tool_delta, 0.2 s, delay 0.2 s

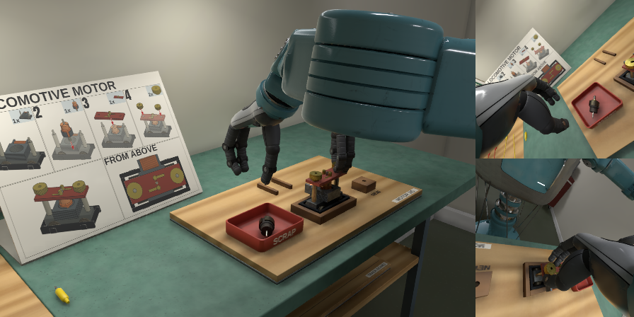R 214 360 912, 0 100 -1, 6 -1 -100, 28, tips 15 25 124, 24 68 125, 6 68 125. L 29 301 724, 0 100 0, 69 0 -73, 42, tips 15 -18 124, 24 -75 125, 7 -75 125. Base. Camera 472, 0 36 93, 100 -1 0

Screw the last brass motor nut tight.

R500500500501500488491t500503500i500495500m500496500 L500500500500500500501t500499500i500500500m500500500 B500500500
